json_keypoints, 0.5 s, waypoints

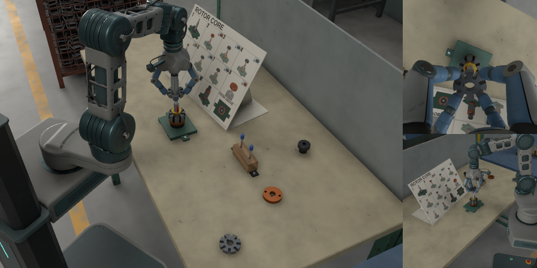R 426 -131 159, 0 0 -100, 79 62 0, 51, tips 0 -35 155, 35 0 156, 0 35 156, -35 0 156. Base. Camera -470 -881 1024, 60 43 -67, 58 -81 0
{"arm": {"points": [426.3, -130.6, 279.3, 398.6, -152.6, 159.3, 454.3, -108.7, 159.3], "thumb": [0.0, -35.1, 155.2], "index": [34.9, 0.0, 155.7], "middle": [0.0, 34.9, 155.8], "ring": [-35.0, 0.0, 155.9]}, "base": [0.0, 0.0, 0.000]}

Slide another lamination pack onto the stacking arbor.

{"arm": {"points": [425.9, -130.3, 256.4, 403.8, -147.4, 136.4, 448.2, -112.9, 136.4], "thumb": [0.0, -7.8, 142.6], "index": [-8.2, 0.0, 130.8], "middle": [0.0, -7.4, 130.8], "ring": [8.5, 0.0, 130.9]}}
